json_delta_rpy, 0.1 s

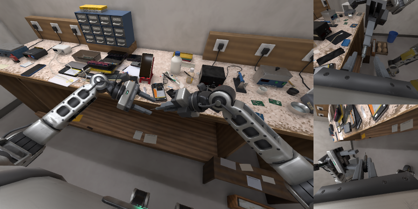R 420 70 145, 15 78 -61, 13 -63 -77, 12. L 416 131 139, 10 -89 -44, -98 -1 -21, 50. Camera 116 21 507, 64 18 -75, 27 -96 0

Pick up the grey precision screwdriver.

{"right": {"position": {"x": 8.8, "y": -5.0, "z": 1.5}, "rotation": {"roll": -1.1, "pitch": 2.5, "yaw": -4.9}, "grip": 0.00}, "left": {"position": {"x": -0.4, "y": 7.7, "z": 2.6}, "grip": 0.65}}
